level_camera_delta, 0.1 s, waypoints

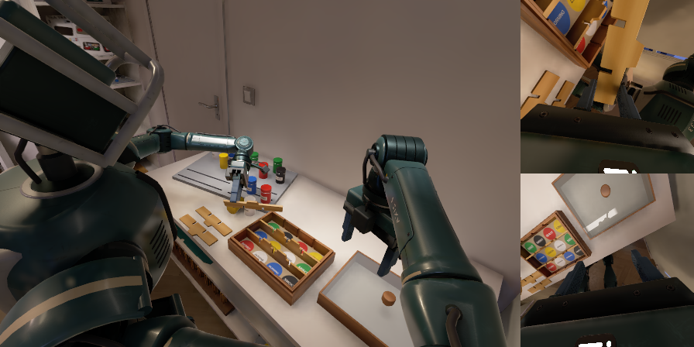R 210 385 338, 0 100 0, 46 0 -89, 83. L -71 509 643, -12 52 -85, -8 -86 -51, 37. Base. Camera 1500, 1 53 85, 100 -2 0

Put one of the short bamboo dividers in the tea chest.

R479503538500497500455 L531498465479484501463 B499500500
